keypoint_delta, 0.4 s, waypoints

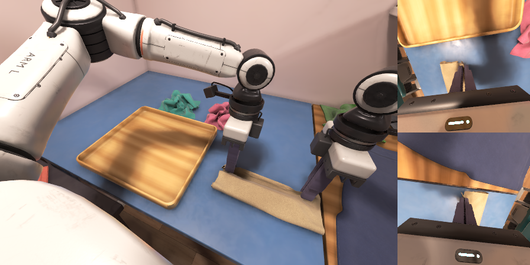R 261 371 195, -4 100 -9, -42 -10 -90, 2. L 89 372 276, -5 99 -9, 42 10 90, 6. Base. Head 32 42. Camera 398, 0 67 74, 100 0 0

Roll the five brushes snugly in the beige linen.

R503501507499499495502500503 L503500506498500497502501505 B500500500 E501500
